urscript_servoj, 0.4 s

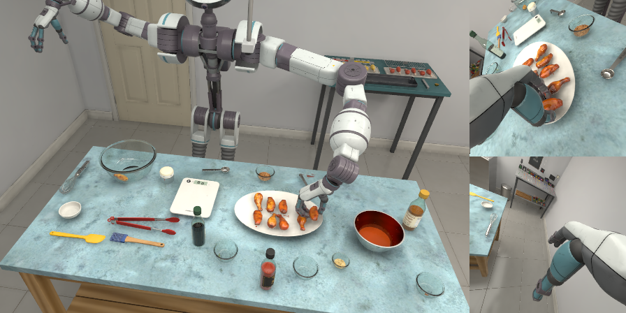R joints 111 131 -67 116 94 -86 5, 192 -740 449, 1 0 -100, 94 -34 1, 119, tips 21 -14 152, 30 130 154, 6 130 155. L joints 93 72 -105 78 118 -67 -88, 585 585 52, -3 22 -97, -10 97 22, 31, tips 22 -31 153, 30 -83 155, 6 -82 154. Torso joints 562. Base. Camera 1605 468 1060, -78 -16 -61, -22 97 3
servoj([1.9357, 2.2829, -1.1642, 2.0237, 1.6471, -1.4931, 0.0800]) # right
rq_move(0) # right
set_thumb([0.021, -0.014, 0.152]) # right
set_index([0.030, 0.130, 0.154]) # right
set_middle([0.006, 0.130, 0.155]) # right
servoj([1.6196, 1.2629, -1.8354, 1.3687, 2.0668, -1.1710, -1.5303]) # left
rq_move(189) # left
set_thumb([0.022, -0.031, 0.153]) # left
set_index([0.030, -0.083, 0.155]) # left
set_middle([0.006, -0.082, 0.154]) # left
set_torso([0.562])
set_base([0.000, 0.000, 0.0000])

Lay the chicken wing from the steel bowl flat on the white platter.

servoj([1.9350, 2.2815, -1.1632, 2.0250, 1.6465, -1.4933, 0.0826]) # right
servoj([1.6132, 1.2567, -1.8357, 1.3582, 2.0699, -1.1727, -1.5383]) # left
rq_move(221) # left
set_thumb([0.022, -0.041, 0.151]) # left
set_index([0.030, -0.077, 0.154]) # left
set_middle([0.006, -0.080, 0.154]) # left
set_base([0.000, 0.000, 0.0003])
